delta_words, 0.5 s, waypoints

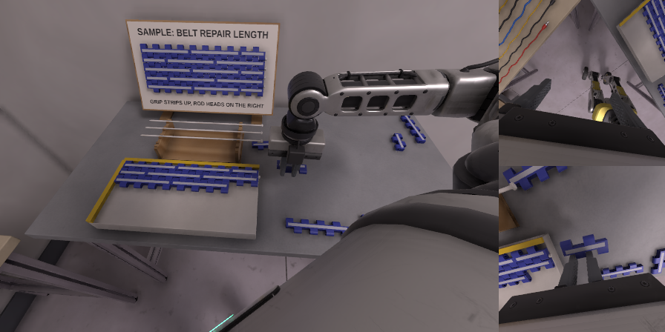R 97 403 313, 0 100 0, 99 0 -11, 17. L -376 115 -38, 0 100 0, 85 0 53, 110. Base. Head -32 51. Camera 485, 0 78 63, 100 0 0

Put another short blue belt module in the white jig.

R left 108 down 8 near 53 ccw 2 close 17 L right 0 B500500500 E501500
